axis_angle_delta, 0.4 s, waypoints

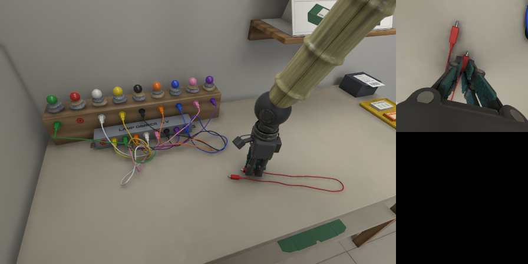R 519 -516 818, -1 0 -100, 59 -81 0, 11. Base. Camera 371 -55 1351, 48 -58 -66, -75 -66 4

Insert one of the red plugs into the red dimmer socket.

position: 1.7 1.2 4.5; rotation: -0.02 0.07 -1.00 3.1; gripper: 0.0
base: 0.0 0.0 0.0
